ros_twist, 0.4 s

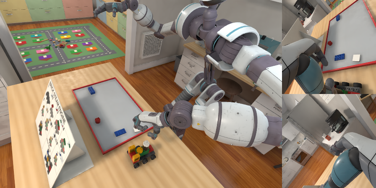R 628 -411 457, 53 81 -25, 82 -57 -9, 119, tips 21 -14 152, 30 130 154, 6 130 155. L 566 364 140, 20 8 -98, -65 75 -7, 24, tips 24 -27 133, 25 -88 135, 8 -54 92. Base. Camera 766 741 783, -29 -68 -67, -95 30 10

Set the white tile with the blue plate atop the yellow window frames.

right_twist: {linear: {x: 0.000, y: 0.000, z: 0.000}, angular: {x: 0.00, y: 0.00, z: 0.00}}
right_gripper: {position: 0.119}
right_thumb: {thumb_x: 0.000, thumb_y: 0.000, thumb_z: 0.000}
right_index: {index_x: 0.000, index_y: 0.000, index_z: 0.000}
right_middle: {middle_x: 0.000, middle_y: 0.000, middle_z: 0.000}
left_twist: {linear: {x: -0.010, y: -0.122, z: -0.016}, angular: {x: 0.05, y: 0.03, z: 0.71}}
left_gripper: {position: 0.024}
left_thumb: {thumb_x: 0.000, thumb_y: 0.000, thumb_z: 0.000}
left_index: {index_x: 0.000, index_y: 0.000, index_z: 0.000}
left_middle: {middle_x: 0.000, middle_y: 0.000, middle_z: 0.000}
cmd_vel: {linear: {x: 0.000, y: 0.000}, angular: {z: 0.000}}
